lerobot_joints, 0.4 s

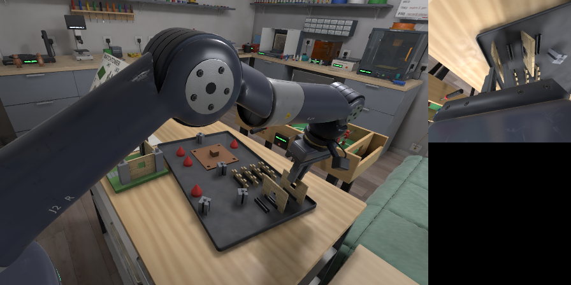R joints 8 67 30 12 82 -89, 716 -51 70, 4 20 -98, -98 19 0, 17. Torso joints 444. Base. Camera 238 -267 429, 56 66 -50, 78 -62 6
{"j1.pos": 8.5, "j2.pos": 67.5, "j3.pos": 30.5, "j4.pos": 12.0, "j5.pos": 81.7, "j6.pos": -89.5, "grip.pos": 16, "t1.pos": 443.7, "forward.pos": 0.0, "left.pos": 0.0, "turn_left.pos": 0.0}

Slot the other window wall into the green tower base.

{"j1.pos": 8.5, "j2.pos": 68.0, "j3.pos": 31.2, "j4.pos": 12.0, "j5.pos": 80.4, "j6.pos": -89.8, "grip.pos": 16, "t1.pos": 443.7, "forward.pos": 0.0, "left.pos": 0.0, "turn_left.pos": 0.0}
